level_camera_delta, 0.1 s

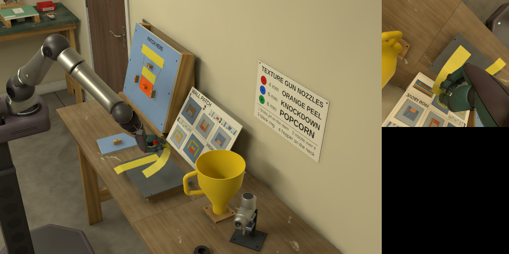R -106 1076 1596, 81 35 47, -30 94 -17, 0, tips 15 41 124, 23 52 125, 5 51 125, -10 42 57, -22 41 52. Base. Camera 1334, 0 53 85, 100 -1 0

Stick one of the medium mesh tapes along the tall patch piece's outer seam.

R506489503500500500500t501512495i499494498m500493496r500502499l500501499
